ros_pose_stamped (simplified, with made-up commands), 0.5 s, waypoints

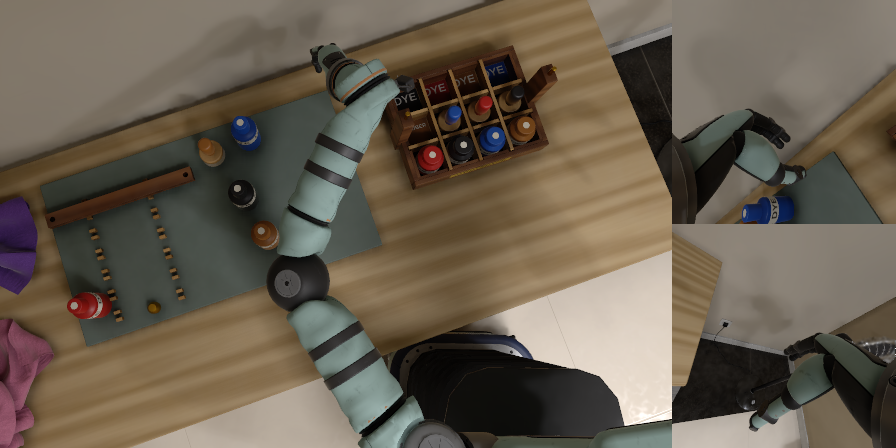R 419 -405 1052, 0 0 -100, 96 -30 0, 81, tips 13 -10 103, 18 89 104, 3 90 105. L 690 369 958, -5 11 -99, -88 -47 0, 37, tips 13 -15 104, 17 -64 105, 3 -64 105. Base. Camera 315 356 1978, 12 0 -99, 1 -100 0
right_pose: {position: {x: 0.4186, y: -0.4049, z: 1.0520}, orientation: {x: -0.805, y: -0.593, z: 0.000, w: 0.002}}
right_gripper: {position: 0.0806}
right_thumb: {thumb_x: 0.0126, thumb_y: -0.0103, thumb_z: 0.1033}
right_index: {index_x: 0.0178, index_y: 0.0890, index_z: 0.1043}
right_middle: {middle_x: 0.0034, middle_y: 0.0896, middle_z: 0.1053}
left_pose: {position: {x: 0.6896, y: 0.3687, z: 0.9581}, orientation: {x: -0.856, y: 0.513, z: 0.051, w: 0.032}}
left_gripper: {position: 0.0371}
left_thumb: {thumb_x: 0.0130, thumb_y: -0.0146, thumb_z: 0.1044}
left_index: {index_x: 0.0174, index_y: -0.0643, index_z: 0.1051}
left_middle: {middle_x: 0.0033, middle_y: -0.0644, middle_z: 0.1052}
base: {forward: 0.0000, left: 0.0000, turn_left: 0.000}

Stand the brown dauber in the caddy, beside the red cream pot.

right_pose: {position: {x: 0.4183, y: -0.4043, z: 1.0524}, orientation: {x: -0.805, y: -0.593, z: 0.000, w: 0.002}}
left_pose: {position: {x: 0.6109, y: 0.5484, z: 0.9569}, orientation: {x: -0.876, y: 0.472, z: 0.085, w: 0.046}}
left_gripper: {position: 0.0373}
left_thumb: {thumb_x: 0.0130, thumb_y: -0.0143, thumb_z: 0.1045}
left_index: {index_x: 0.0174, index_y: -0.0644, index_z: 0.1051}
base: {forward: 0.0002, left: 0.0000, turn_left: 0.000}
